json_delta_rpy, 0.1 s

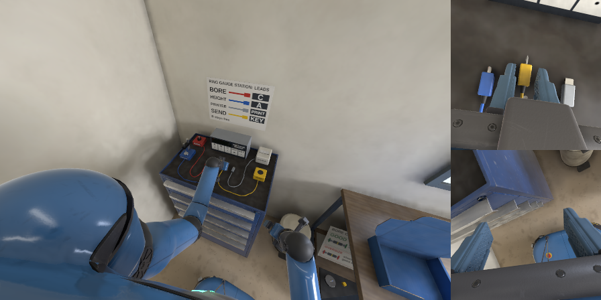R 406 -60 69, 43 17 -89, -18 -95 -27, 94. L 691 329 22, 68 5 -73, 7 -100 0, 28. Base. Camera 104 36 768, 66 32 -68, 44 -90 0

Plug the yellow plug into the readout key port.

{"left": {"grip": 0.00}}
